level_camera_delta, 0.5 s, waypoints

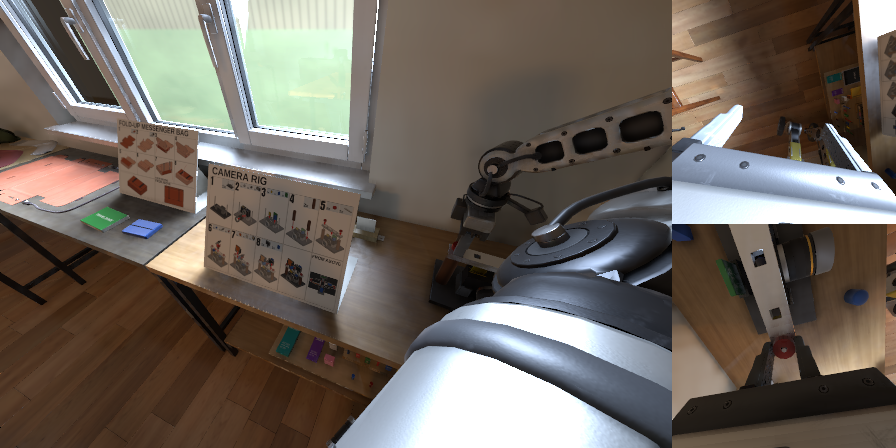R 290 382 360, 0 100 0, -45 0 -89, 29. L -442 201 4, -9 99 12, 77 0 64, 110. Base. Head -40 41. Camera 538, 0 66 75, 100 0 0

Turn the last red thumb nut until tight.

R500501500500502500512 L500500500 B500500500
